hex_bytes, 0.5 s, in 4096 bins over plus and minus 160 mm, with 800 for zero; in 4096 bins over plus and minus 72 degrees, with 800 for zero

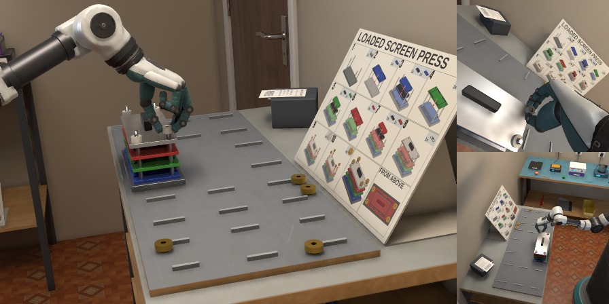R -137 336 1186, 0 100 0, 97 0 23, 13, tips 15 32 124, 23 59 125, 6 60 125, -10 43 56, -22 42 51. Base. Camera 1327, -2 32 95, 100 7 0

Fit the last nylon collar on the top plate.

8037F487B800800800DCA7F679E81580284280F80683480C800800800800800800800800800
